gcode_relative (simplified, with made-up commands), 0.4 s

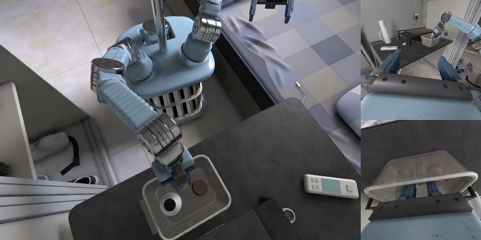R 690 -151 66, 42 6 -91, -14 99 0, 29. L 326 273 192, 81 -58 -7, -58 -80 -17, 94. Camera 718 -156 654, -33 11 -94, 34 94 -2

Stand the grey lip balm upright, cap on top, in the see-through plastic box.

T1 G91 G1 X-0.5 Y0.0 Z8.2 A0.0 B0.0 C0.0 S28.7
T2 G91 G1 X0.0 Y0.1 Z0.0
